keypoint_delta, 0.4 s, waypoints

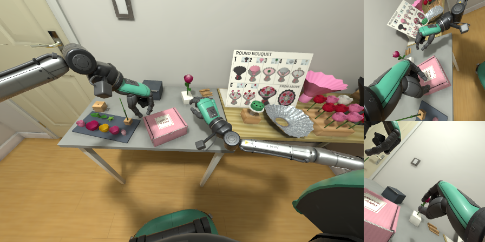R 57 352 402, -40 54 74, -24 -84 48, 4, tips 15 33 124, 15 61 126, 6 43 74, -10 40 66, -21 39 60. L -125 311 311, -3 100 -3, -84 -4 -54, 4, tips 15 -33 124, 16 -61 125, 6 -44 75, -10 -40 67, -21 -39 60. Base. Camera 489, 3 75 66, 100 -3 0

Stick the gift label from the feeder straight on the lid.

R501498498501505498499497503t500500500i500498499m500500499r500500499l500500500 L501500500495500498503501503t500500500i500499500m500500500r500500499l500501500 B500500500
